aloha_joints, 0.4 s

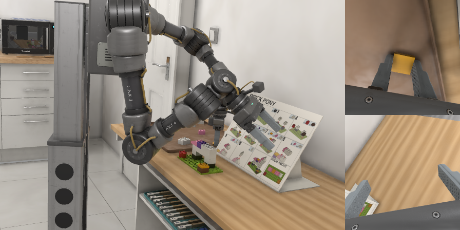R joints 6 -3 22 135 -43 -88 50, 502 -346 252, 75 -22 -63, -42 -89 -19, 110. L joints 73 38 -117 86 -52 -11 -52, 483 327 17, 0 0 -100, -17 -99 0, 31. Torso joints 846. Base. Camera 112 -1443 566, 9 97 -24, 99 -7 7
[1.279, 0.658, -2.039, 1.506, -0.911, -0.193, -0.901, 0.28, 0.104, -0.046, 0.387, 2.361, -0.745, -1.544, 0.870, 1.00, 0.846, 0.000, 0.000, 0.000]

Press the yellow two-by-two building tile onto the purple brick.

[1.324, 0.687, -2.022, 1.579, -0.963, -0.198, -0.848, 0.00, 0.103, -0.048, 0.389, 2.362, -0.741, -1.543, 0.864, 1.00, 0.846, 0.000, 0.000, 0.000]
